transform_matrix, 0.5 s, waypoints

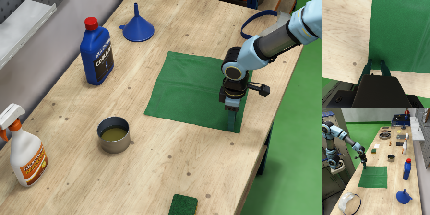R 461 -377 13, -1 0 -100, -59 -81 0, 25. Camera 929 447 1164, -19 -63 -75, -94 34 -4
matrix: 0.811 -0.585 -0.005 0.461 -0.585 -0.811 0.005 -0.377 -0.007 -0.001 -1.000 0.013; gripper: 0.025

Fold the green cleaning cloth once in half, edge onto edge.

matrix: 0.806 -0.592 -0.005 0.460 -0.591 -0.806 0.012 -0.377 -0.011 -0.007 -1.000 0.013
